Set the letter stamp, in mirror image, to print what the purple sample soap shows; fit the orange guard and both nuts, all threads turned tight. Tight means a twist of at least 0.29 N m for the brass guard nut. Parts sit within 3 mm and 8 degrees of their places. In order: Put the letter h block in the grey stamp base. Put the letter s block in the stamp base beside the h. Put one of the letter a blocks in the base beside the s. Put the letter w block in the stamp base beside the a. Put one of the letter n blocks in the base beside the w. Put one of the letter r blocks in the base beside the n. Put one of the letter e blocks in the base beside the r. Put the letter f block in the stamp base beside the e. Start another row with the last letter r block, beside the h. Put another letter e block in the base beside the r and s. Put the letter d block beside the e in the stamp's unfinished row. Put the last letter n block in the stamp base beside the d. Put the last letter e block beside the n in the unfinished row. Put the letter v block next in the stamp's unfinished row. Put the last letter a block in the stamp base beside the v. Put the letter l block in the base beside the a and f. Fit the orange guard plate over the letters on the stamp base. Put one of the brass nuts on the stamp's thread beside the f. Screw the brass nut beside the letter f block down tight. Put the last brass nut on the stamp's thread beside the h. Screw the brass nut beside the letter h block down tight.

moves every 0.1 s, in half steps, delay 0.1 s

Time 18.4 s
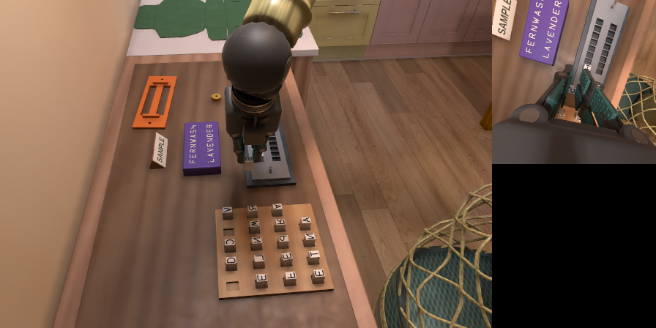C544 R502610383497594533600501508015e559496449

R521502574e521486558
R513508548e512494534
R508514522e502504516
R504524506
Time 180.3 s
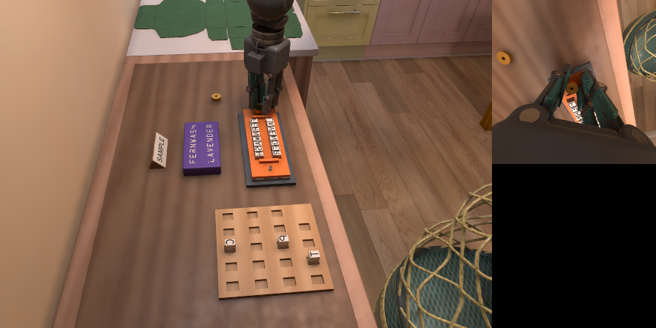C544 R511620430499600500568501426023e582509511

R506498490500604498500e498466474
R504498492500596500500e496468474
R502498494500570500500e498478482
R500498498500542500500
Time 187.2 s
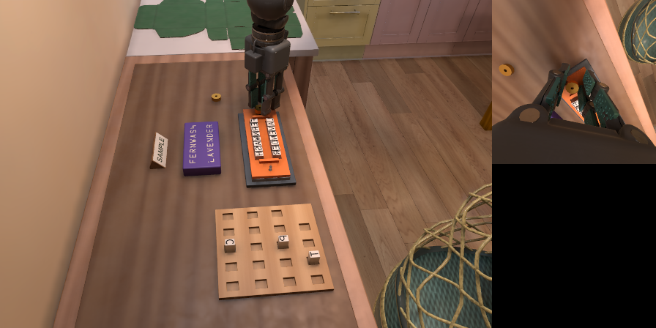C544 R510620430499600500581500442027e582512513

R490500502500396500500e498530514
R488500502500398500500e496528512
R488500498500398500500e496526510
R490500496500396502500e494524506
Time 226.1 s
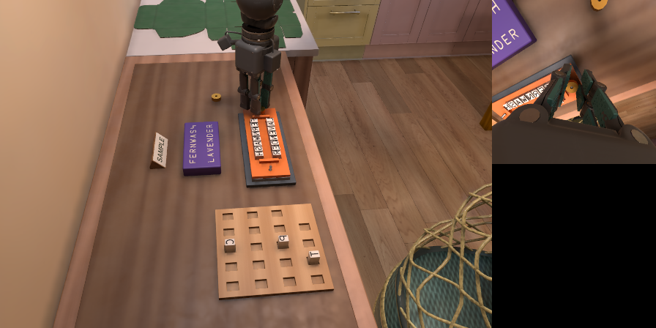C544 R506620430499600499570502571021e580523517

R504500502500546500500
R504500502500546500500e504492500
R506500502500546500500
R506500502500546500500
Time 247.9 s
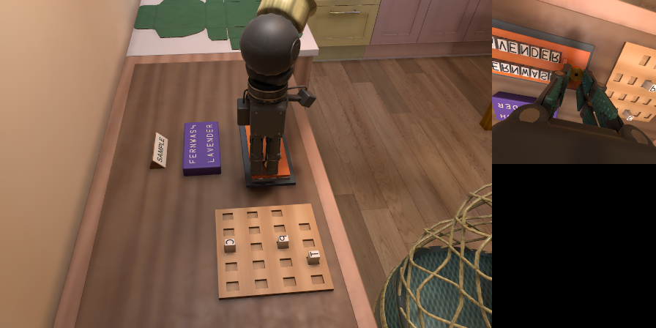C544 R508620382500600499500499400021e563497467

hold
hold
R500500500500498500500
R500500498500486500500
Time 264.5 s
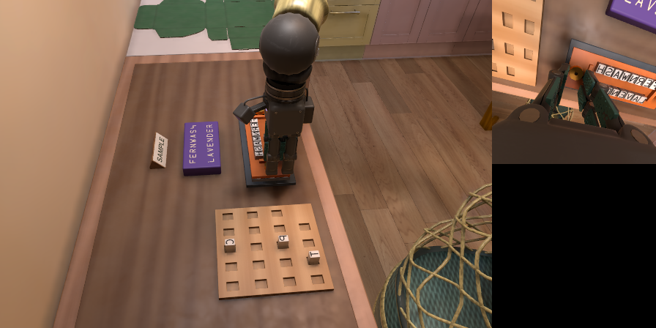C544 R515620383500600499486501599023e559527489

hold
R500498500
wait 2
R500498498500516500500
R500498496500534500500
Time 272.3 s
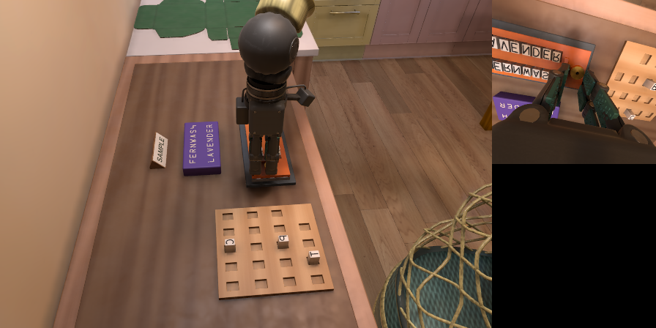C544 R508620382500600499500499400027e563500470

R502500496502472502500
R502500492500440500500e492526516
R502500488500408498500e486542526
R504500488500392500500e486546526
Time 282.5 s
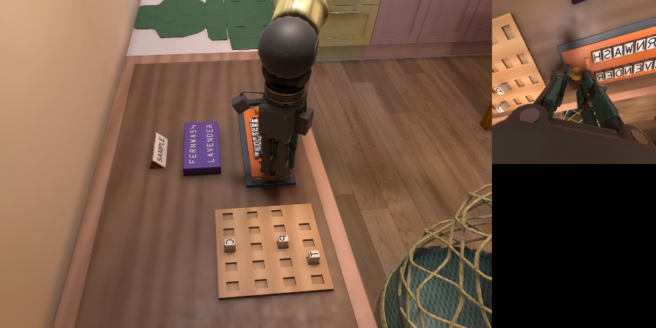C544 R515620380500600499556501583022e558523485

R494496494502562500500e500484488
R492496494502562500500
R492496496500562500500e500484486
R492496496500562500500e500484486
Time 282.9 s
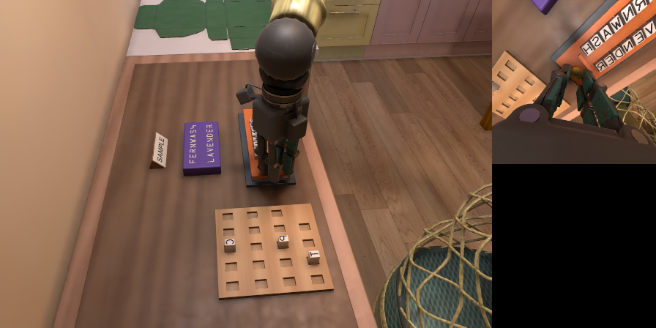C544 R513620379500600499587501549022e558520482

R492496498502560500500e500484486
R492496498502560500500e500482486
R492496500502562500500e500482486
R490496500500562500500
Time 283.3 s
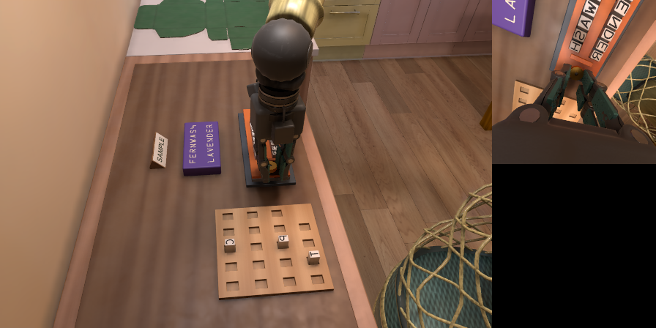C544 R512620379500600499600500506022e558517480

R492496502500562500500
R492496502500562500500e504478486
R492496502502560500500e502484488
R492496504502560500500e502484488
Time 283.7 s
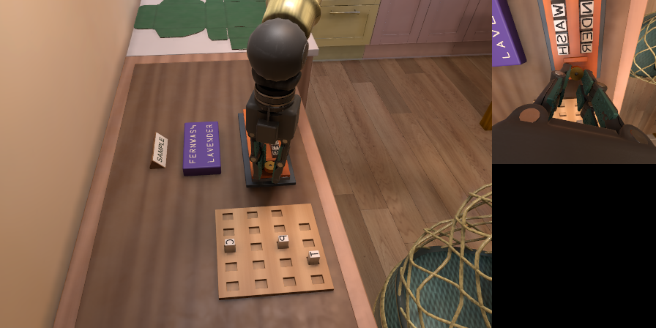C544 R510620379500600499594500466022e559513478

R492496504500562500500e504478488
R492496506500562500500e506476488
R494496506500560500500e506478488
R494496506500560500500
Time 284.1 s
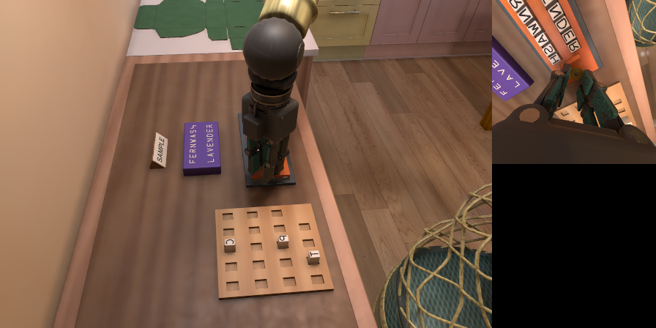C544 R509620380500600499565500424022e560508475

R496496508500562500500e508476490
R496496508500562500500e508478492
R498496508500558500500e508476488
R498496508500554500500e508478488
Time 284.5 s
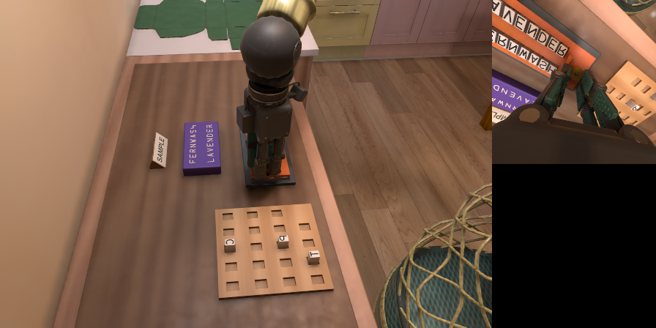C544 R508620381500600499530499405022e561505473

R498496506500538500500e506484492
R498496504500522500500
hold
R500496502500502500510
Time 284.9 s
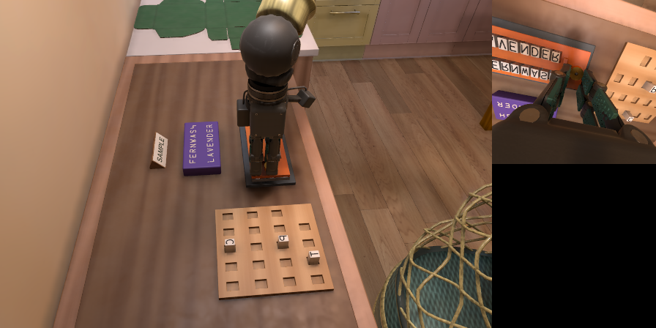C544 R508620382500600499501499400022e562501471

R500496502500500500505
R500498500
hold
R500502498500496500500
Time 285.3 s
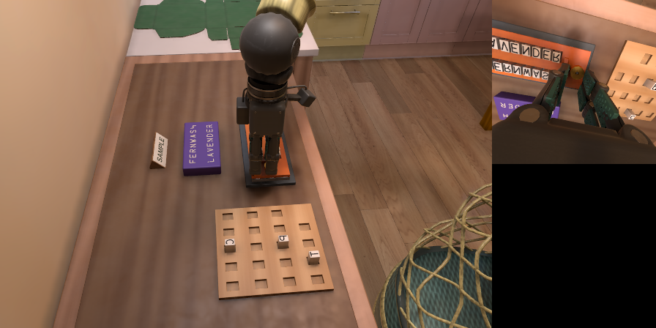C544 R508620382500600499500499400027e562501471

R500500498500486500500
R502498496500470500500e496514510
R502498492500438500500
R504500490500408500500e488536520
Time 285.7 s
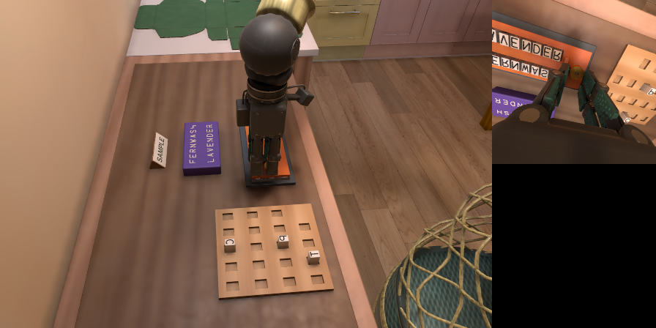C544 R508620382500600499511499401027e562502471

R506502488500392500500e488542522
R508500490500388500500e490540522
R512500492500388500500e492538522
R512498492500388500500e494532520
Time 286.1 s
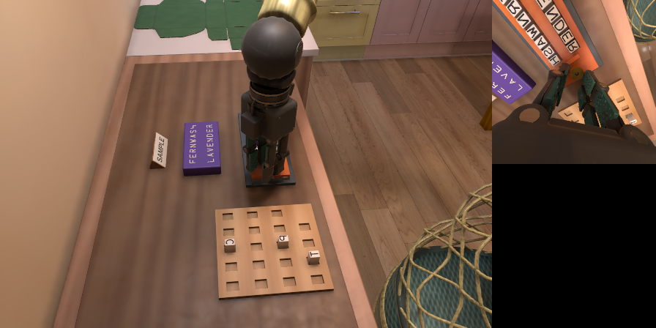C544 R509620380500600499576500435027e560510476

R514500494500390500500e494532518
R514500498500392500500e496530520
R512500502500394502500e498530522
R512500504500394502500e500528522
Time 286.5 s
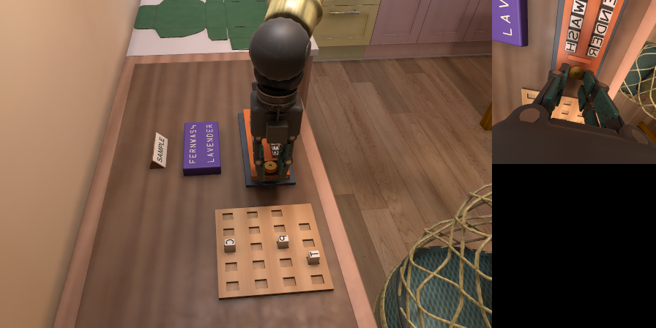C544 R512619379500600500598500521027e558519481

R512502506500394500500e502526524
R510500508500394500500e502526522
R508500510500394500500e502526522
R506500510500396500500e502524520
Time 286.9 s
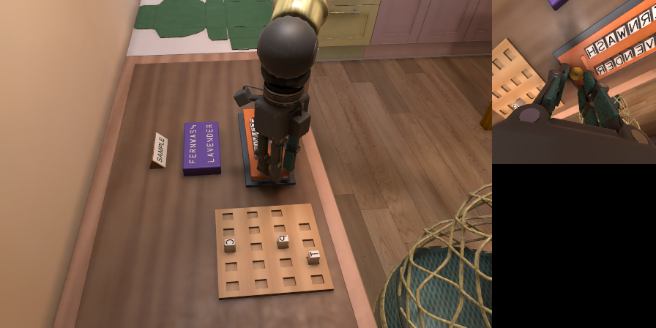C544 R515620380499600499554501584027e559524486

R504500508500416500500e502518516
R502500506500444500473e500514508
R500500502502470500500
R500500500
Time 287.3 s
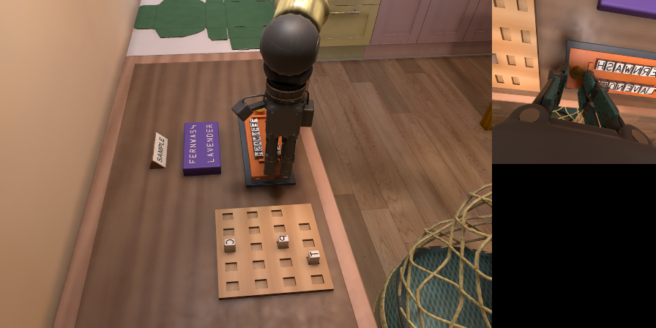C544 R515620382499600499506501600025e559527489

hold
R500500500500500500500
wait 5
R500502500
hold
hold
R500502498500508500500
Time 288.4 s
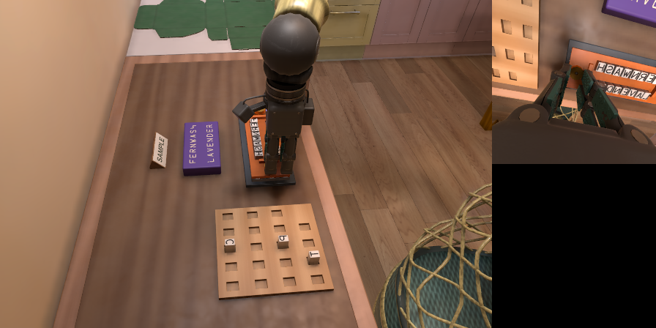C544 R515620382499600499501501600022e559527489

R500502498500518500500
R500502496500536500500e498496494
R498502494500552500500
R498502492500560500500e498490488
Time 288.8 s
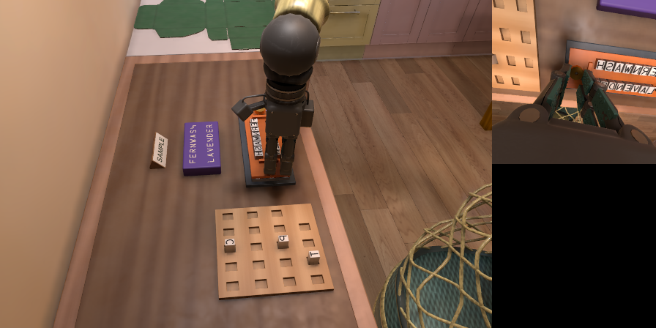C544 R515620382499600499514501599022e559526488

R496502492500562500500e498490488
R496502494500562500500e498488488
R496502494500562500500
R494502494500562500500e498486488
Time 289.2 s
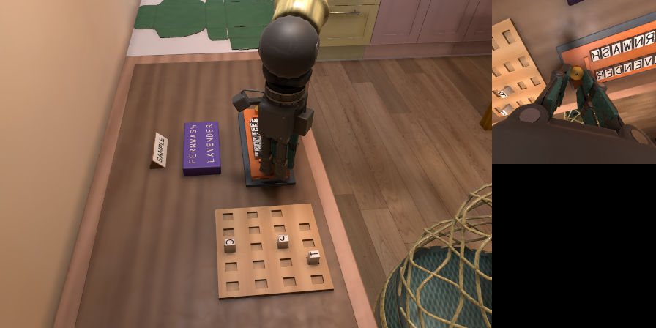C544 R515620380499600499556501583022e558523485

R494502496500562500500
R494502496500562500500e500488490
R492502496500564500500
R492502498500562500500
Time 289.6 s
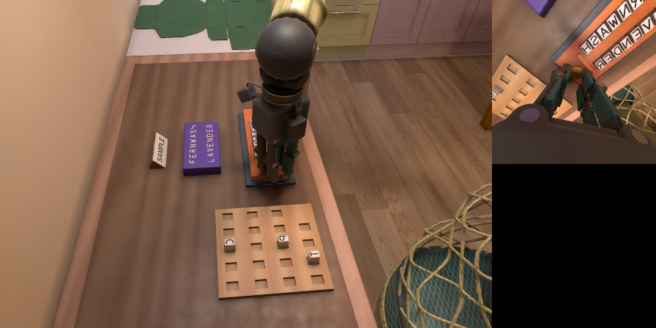C544 R513620379499600500587501550022e558520483

R492502498500562500500e500488490
R492502500500562500500e500490492
R492502500500562500500e500486490
R492502502500562500500e502484490
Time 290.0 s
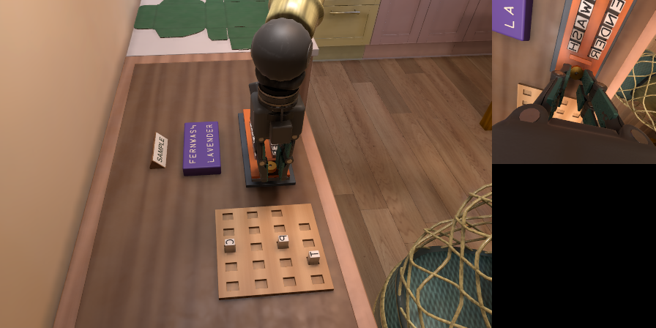C544 R512620379500600500600500505022e558517480

R492502502500562500500e502484490
R492502504500562500500e504482490
R492502504500562500500e504482490
R492502504500560500500e504482490
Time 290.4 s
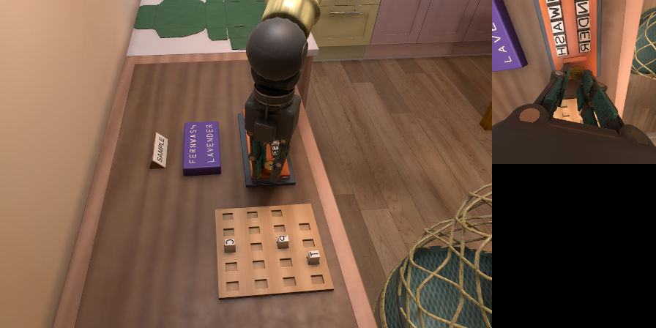C544 R510620379500600500589500455022e559512477

R494502506500560500500e504482490
R494502506500562500500
R494502508500562500500e504480490
R496502508500562500500e504482492
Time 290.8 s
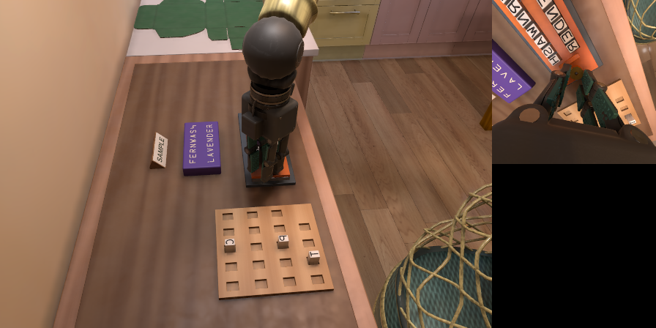C544 R509620380500600499565500424022e560509475

R496502508500560500500e506480490
R500500498500484500500e500502502
hold
hold
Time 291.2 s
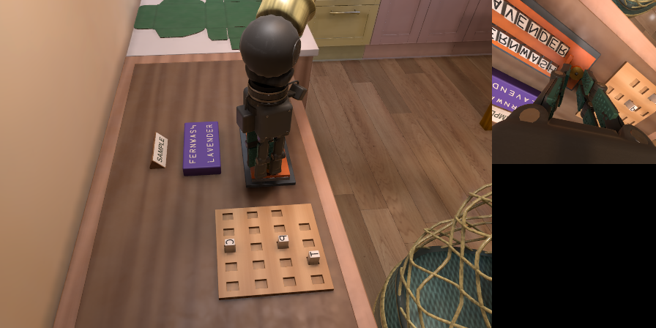C544 R508620380500600500551500414023e560507474

hold
hold
R500500502500512500500
R498500504500524500500
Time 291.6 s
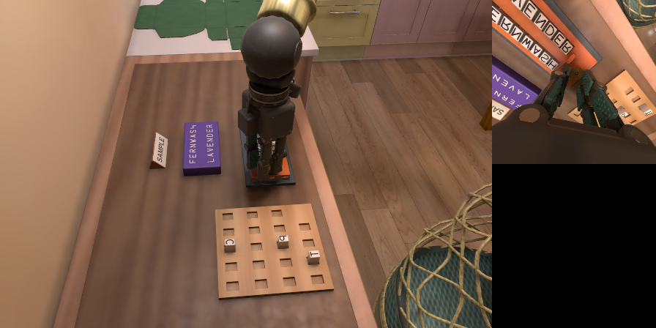C544 R508620380500600499552500414022e560507474

R498500504500530500500e502494498
R498500504500530500500
R500500502500520500500
hold
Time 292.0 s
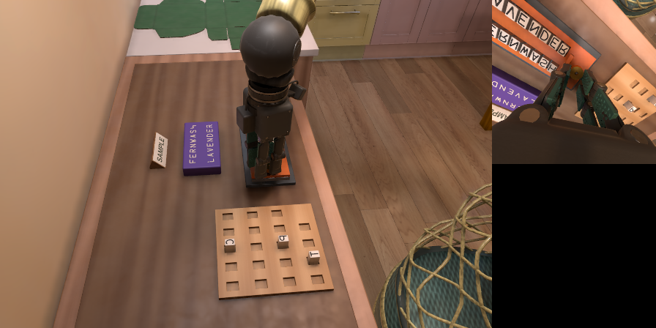C544 R508620381500600499536499407022e561506474

hold
R498500502500520500500
R498500504502532500500
R498500504502524500500
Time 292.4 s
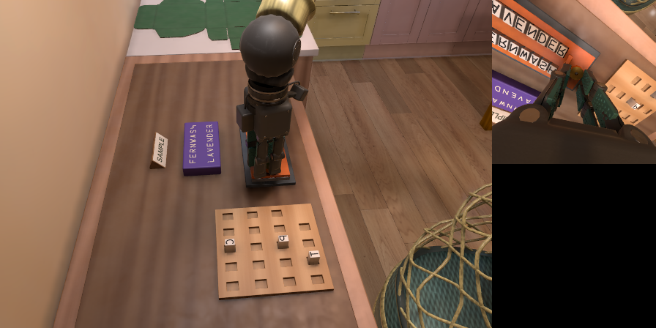C544 R508620381500600499527499404023e561504472

R500500502
R500500502500504502500
Re500504504
hold
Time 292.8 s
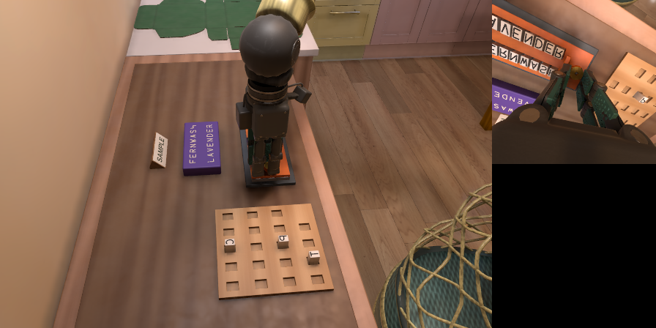C544 R508620381500600499520499402022e561503472

hold
R500500502500516500500
R500500504500530500500
R500500504502524500500
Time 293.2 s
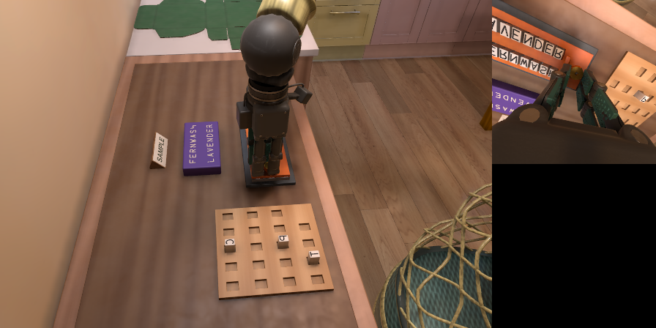C544 R508620381500600499516499401022e561504473

hold
hold
R498500500500500500510
R498500500500500500507
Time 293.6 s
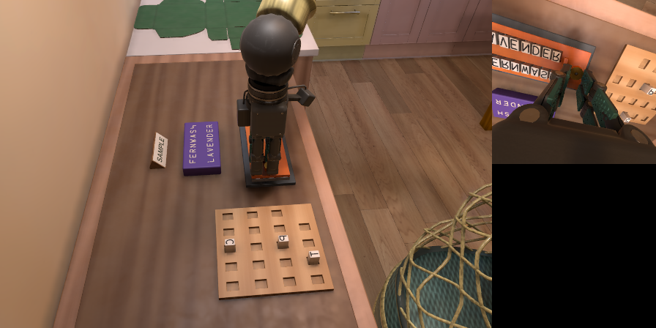C544 R508620382500600499506499400022e562502471

R500500500
hold
hold
R500496500
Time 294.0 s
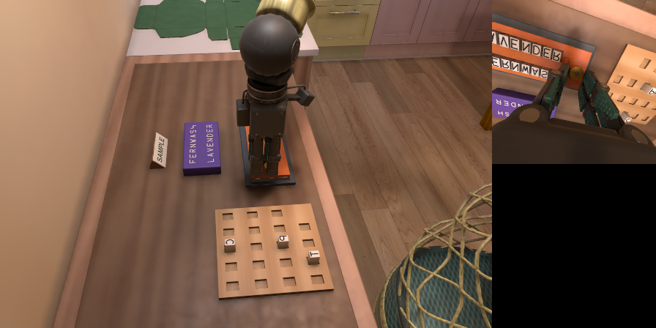C544 R508620382500600499506499400029e562502471

R500488500
R500470500e508490508
R500450502e516480514
R500432512e524470518
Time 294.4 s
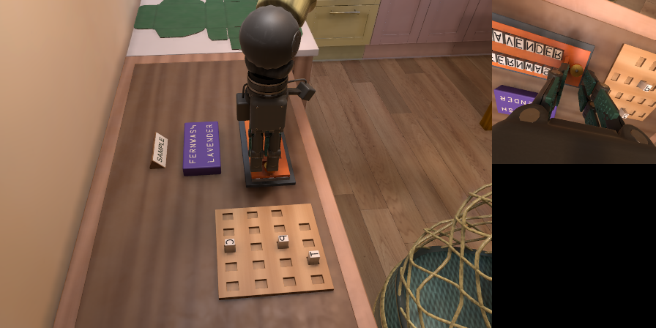C544 R508614382500600499506499400029e564500473

R502420520500500500540e532466526
R500416536500500500540e537466539
R499418550500500500540e541470547
R497428552500500500540e539474545
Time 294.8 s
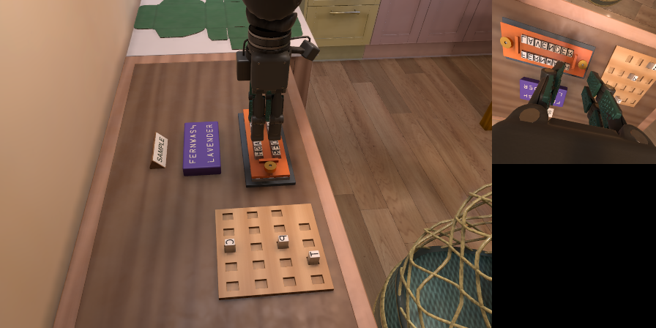C544 R508598388499600499506499400055e569494478

R499442544500500498540e531482536
R500462528502500498529e520488522
R500482514
hold
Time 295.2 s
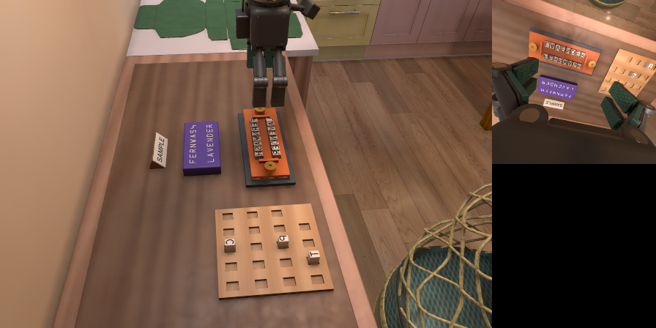C544 R508587396500600499506499400112e577490486

hold
R500500500
hold
hold
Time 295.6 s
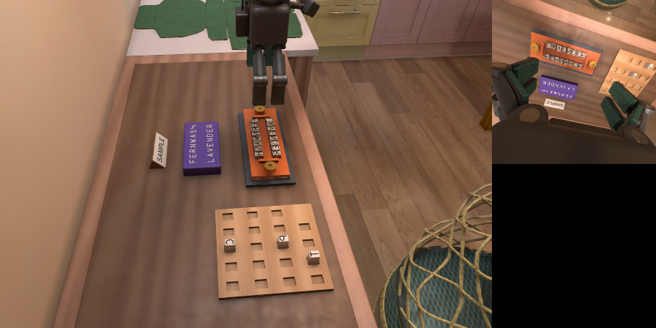C544 R508587397500600500506500400112e577489486

hold
hold
hold
hold
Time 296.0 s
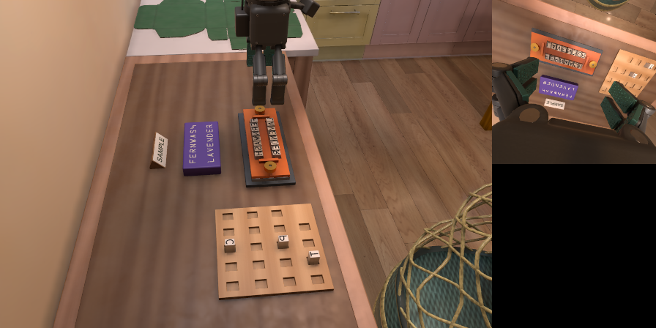C544 R508587397500600500506500400112e577489486

hold
hold
hold
hold
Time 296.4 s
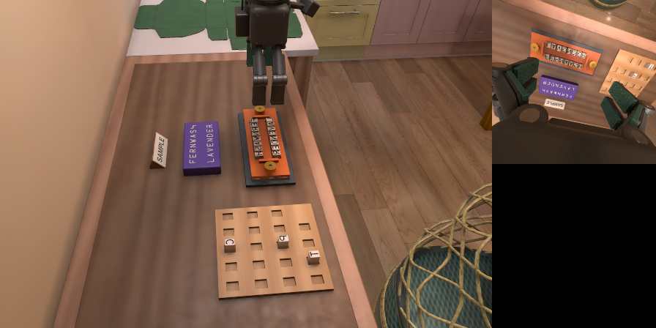C544 R508587397500600500506500400112e577489486

done
